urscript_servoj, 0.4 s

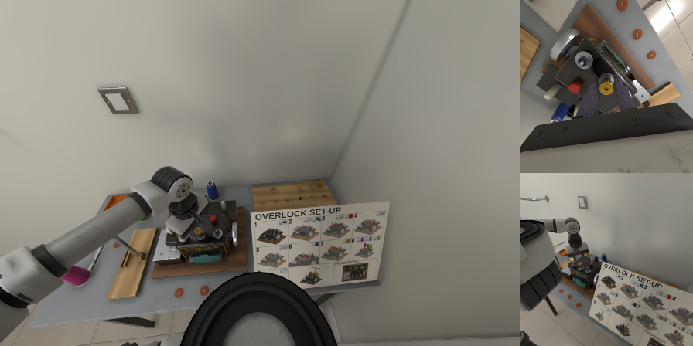R joints -103 99 92 137 85 81 -96, 512 187 186, 0 -1 -100, -89 46 -1, 32. Torso joints 662. Base. Camera 250 -1 714, 69 -1 -72, -1 -100 0
servoj([-1.8004, 1.7334, 1.6129, 2.3900, 1.4872, 1.4174, -1.6768])
rq_move(180)
set_torso([0.662])
set_base([0.000, 0.000, 0.0000])

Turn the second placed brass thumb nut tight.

servoj([-1.7960, 1.7619, 1.6269, 2.3867, 1.4730, 1.3914, -2.4369])
rq_move(254)
